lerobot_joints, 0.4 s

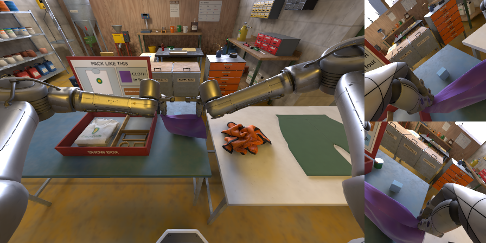R joints 100 50 -109 115 50 -60 106, 681 -97 216, 3 0 -100, 100 -5 3, 0, tips 17 43 135, 26 54 136, 7 53 135, -11 51 132. L joints 83 52 -87 113 47 -69 89, 691 106 218, 4 0 -100, -100 4 -4, 0, tips 18 -47 134, 26 -52 135, 8 -53 137, -12 -51 132. Torso joints 705. Base. Head 0 42. Camera 141 0 650, 74 0 -67, 0 -100 0
{"right_j1.pos": 99.5, "right_j2.pos": 50.1, "right_j3.pos": -108.6, "right_j4.pos": 114.7, "right_j5.pos": 49.6, "right_j6.pos": -60.0, "right_j7.pos": 106.1, "right_grip.pos": 0, "right_thumb_x.pos": 17.3, "right_thumb_y.pos": 43.2, "right_thumb_z.pos": 134.8, "right_index_x.pos": 25.6, "right_index_y.pos": 53.8, "right_index_z.pos": 135.6, "right_middle_x.pos": 7.0, "right_middle_y.pos": 53.2, "right_middle_z.pos": 135.3, "right_ring_x.pos": -11.3, "right_ring_y.pos": 50.9, "right_ring_z.pos": 131.5, "left_j1.pos": 82.9, "left_j2.pos": 52.2, "left_j3.pos": -87.3, "left_j4.pos": 113.4, "left_j5.pos": 46.5, "left_j6.pos": -68.7, "left_j7.pos": 89.2, "left_grip.pos": 0, "left_thumb_x.pos": 17.9, "left_thumb_y.pos": -46.9, "left_thumb_z.pos": 134.0, "left_index_x.pos": 26.1, "left_index_y.pos": -52.3, "left_index_z.pos": 135.2, "left_middle_x.pos": 7.8, "left_middle_y.pos": -53.5, "left_middle_z.pos": 136.9, "left_ring_x.pos": -11.5, "left_ring_y.pos": -51.1, "left_ring_z.pos": 131.8, "t1.pos": 704.7, "forward.pos": 0.0, "left.pos": 0.0, "turn_left.pos": 0.0, "pan.pos": -0.1, "tilt.pos": 42.0}

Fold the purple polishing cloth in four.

{"right_j1.pos": 95.8, "right_j2.pos": 51.5, "right_j3.pos": -109.6, "right_j4.pos": 123.3, "right_j5.pos": 38.6, "right_j6.pos": -64.5, "right_j7.pos": 112.8, "right_grip.pos": 0, "right_thumb_x.pos": 22.6, "right_thumb_y.pos": 82.8, "right_thumb_z.pos": 113.3, "right_index_x.pos": 18.6, "right_index_y.pos": 30.4, "right_index_z.pos": 124.0, "right_middle_x.pos": 5.5, "right_middle_y.pos": 41.2, "right_middle_z.pos": 128.2, "right_ring_x.pos": -11.3, "right_ring_y.pos": 50.9, "right_ring_z.pos": 131.5, "left_j1.pos": 78.7, "left_j2.pos": 54.2, "left_j3.pos": -88.3, "left_j4.pos": 123.5, "left_j5.pos": 38.0, "left_j6.pos": -75.1, "left_j7.pos": 98.2, "left_grip.pos": 1, "left_thumb_x.pos": 22.7, "left_thumb_y.pos": -83.4, "left_thumb_z.pos": 113.4, "left_index_x.pos": 18.2, "left_index_y.pos": -30.6, "left_index_z.pos": 123.9, "left_middle_x.pos": 5.0, "left_middle_y.pos": -39.1, "left_middle_z.pos": 128.7, "left_ring_x.pos": -11.5, "left_ring_y.pos": -51.1, "left_ring_z.pos": 131.8, "t1.pos": 703.9, "forward.pos": 0.0, "left.pos": 0.1, "turn_left.pos": 0.0, "pan.pos": -0.1, "tilt.pos": 42.0}
